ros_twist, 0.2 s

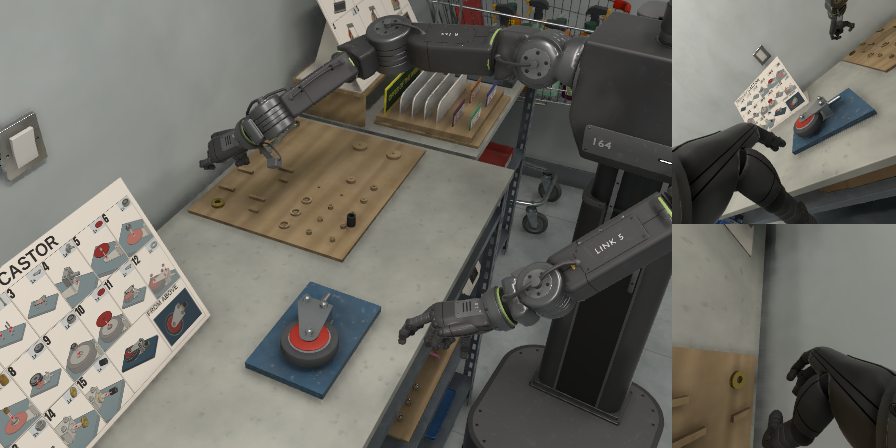R 376 -757 109, -38 -40 -83, 73 -68 0, 26, tips 13 12 90, 13 66 92, 5 37 62, -8 34 55, -18 32 50. L 590 -148 116, 13 -26 -96, -43 85 -29, 81, tips 13 10 103, 20 -86 105, 5 -90 106, -8 -34 55, -18 -33 50. Base. Camera 1311 148 938, -66 -44 -61, -55 83 0

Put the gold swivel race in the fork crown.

right_twist: {linear: {x: 0.038, y: -0.077, z: -0.147}, angular: {x: 0.00, y: 0.00, z: 0.00}}
right_gripper: {position: 0.027}
right_thumb: {thumb_x: 0.000, thumb_y: 0.000, thumb_z: 0.000}
right_index: {index_x: 0.000, index_y: 0.000, index_z: 0.000}
right_middle: {middle_x: 0.000, middle_y: 0.000, middle_z: 0.000}
right_ring: {ring_x: 0.000, ring_y: 0.000, ring_z: 0.000}
right_little: {little_x: 0.000, little_y: 0.000, little_z: 0.000}
left_twist: {linear: {x: 0.000, y: 0.000, z: 0.000}, angular: {x: 0.00, y: 0.00, z: 0.00}}
left_gripper: {position: 0.080}
left_thumb: {thumb_x: 0.000, thumb_y: 0.000, thumb_z: 0.000}
left_index: {index_x: 0.000, index_y: 0.000, index_z: 0.000}
left_middle: {middle_x: 0.000, middle_y: 0.000, middle_z: 0.000}
left_ring: {ring_x: 0.000, ring_y: 0.000, ring_z: 0.000}
left_little: {little_x: 0.000, little_y: 0.000, little_z: 0.000}
cmd_vel: {linear: {x: 0.000, y: 0.000}, angular: {z: 0.00}}
